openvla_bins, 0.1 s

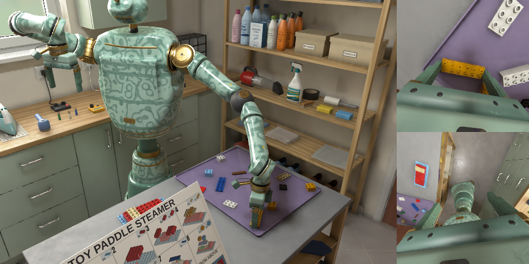R -483 -167 1206, 1 89 46, -94 -15 31, 110. L 213 304 1205, 0 89 45, 32 -43 85, 95. Base. Camera 838, -1 -89 -45

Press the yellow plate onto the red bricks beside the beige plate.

128 128 128 128 128 128 255 128 122 125 128 128 128 198 128 128 128
